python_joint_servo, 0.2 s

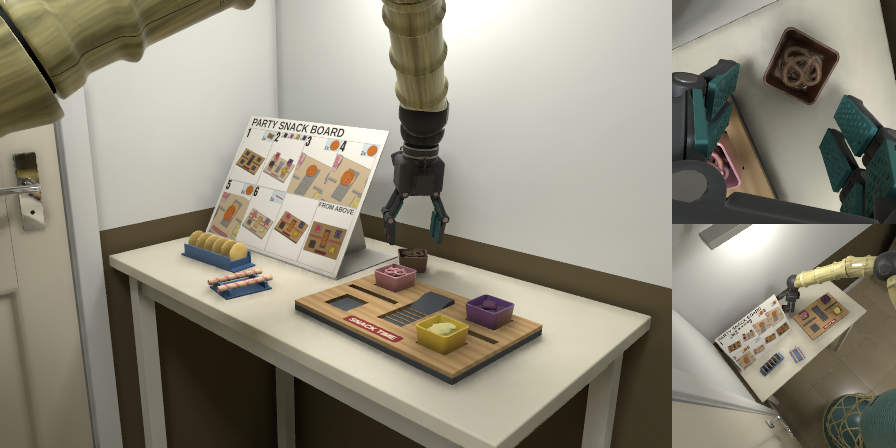R joints 119 17 28 78 -36 -46 -23, 916 -162 85, 9 12 -99, 74 -68 -1, 76. Torso joints 658. Base. Camera -22 -773 417, 73 63 -27, 65 -76 0
arm.servo_j([2.085, 0.288, 0.480, 1.354, -0.625, -0.806, -0.404])
arm.gripper.move(0.076)
torso.move(0.658)
base.move(0.000, 0.000, 0.000)

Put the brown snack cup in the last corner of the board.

arm.servo_j([2.054, 0.241, 0.455, 1.301, -0.586, -0.742, -0.267])
